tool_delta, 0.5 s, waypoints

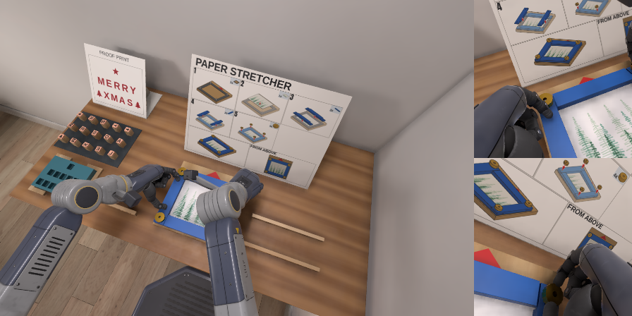R 33 636 225, 0 100 0, 56 0 83, 11, tips 17 28 106, 18 64 107, 7 44 72, -10 40 64, -21 39 58. L -166 623 219, 41 90 -13, -31 0 -95, 49, tips 16 -2 123, 15 -89 124, 7 -43 74, -10 -40 66, -21 -39 59. Base. Camera 1470, 3 88 47, 100 -4 0

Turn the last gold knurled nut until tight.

R500500500499500533489t502519492i504480490m500500494r500500495l500501496 L496504511498500500504t496501500i499496500m500500500r500500500l500501500 B500500500
